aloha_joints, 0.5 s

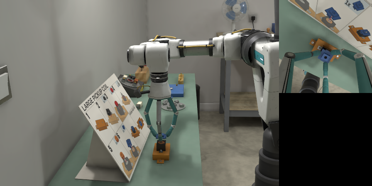R joints 92 20 -82 104 -92 98 -1, 430 46 76, 0 0 -100, -9 -100 0, 34, tips 0 -22 199, 20 12 199, -21 12 199. Torso joints 274. Camera 427 1146 583, 6 -95 -30, -100 -5 -5
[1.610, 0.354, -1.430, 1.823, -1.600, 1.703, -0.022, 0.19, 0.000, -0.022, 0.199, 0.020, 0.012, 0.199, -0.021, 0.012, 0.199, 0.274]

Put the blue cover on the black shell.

[1.597, 0.348, -1.446, 1.818, -1.618, 1.696, -0.022, 0.11, 0.000, -0.010, 0.195, 0.004, 0.003, 0.193, -0.004, 0.003, 0.193, 0.274]
